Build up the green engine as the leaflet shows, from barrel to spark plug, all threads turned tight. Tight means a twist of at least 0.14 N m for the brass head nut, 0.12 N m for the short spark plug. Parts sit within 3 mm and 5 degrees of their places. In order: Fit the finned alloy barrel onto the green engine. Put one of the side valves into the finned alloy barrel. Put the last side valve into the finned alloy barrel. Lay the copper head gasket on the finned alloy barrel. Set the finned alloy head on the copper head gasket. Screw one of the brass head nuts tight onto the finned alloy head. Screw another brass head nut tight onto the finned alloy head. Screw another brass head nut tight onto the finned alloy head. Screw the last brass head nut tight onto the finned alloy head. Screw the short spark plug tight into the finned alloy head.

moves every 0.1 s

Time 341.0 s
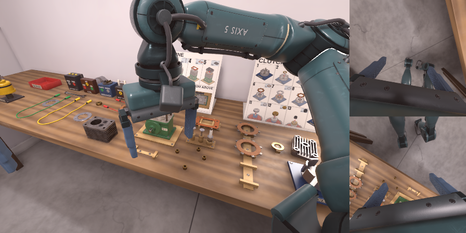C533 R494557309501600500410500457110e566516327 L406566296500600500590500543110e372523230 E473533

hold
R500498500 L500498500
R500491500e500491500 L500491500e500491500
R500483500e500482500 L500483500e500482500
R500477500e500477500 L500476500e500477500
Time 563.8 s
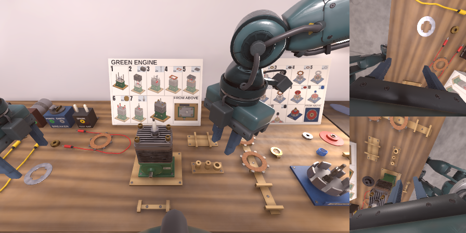C540 R527571304500600501549501413030e590488274 L409586310500600500504500600084e364537251 E500540

hold
hold
hold
hold
R500502500
hold
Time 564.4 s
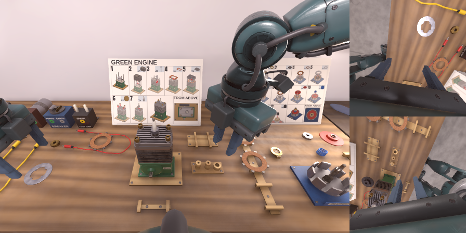C540 R527571304500600500549500413030e590488275 L409586310500600500504500600084e364537251 E500540

hold
R500500501
hold
hold
hold
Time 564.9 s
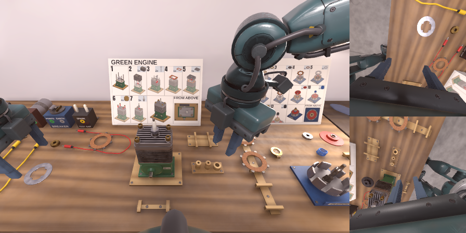C540 R527571304500600500549500413030e590488275 L409586310500600500504500600084e364537251 E500540

hold
hold
hold
hold
hold
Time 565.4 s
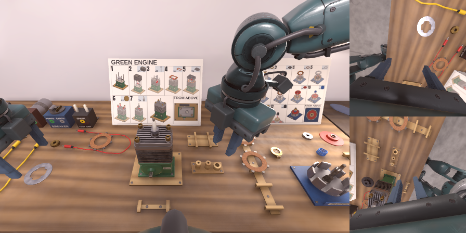C540 R527571304500600500549500413030e590488275 L409586310500600500504500600084e364537251 E500540

done
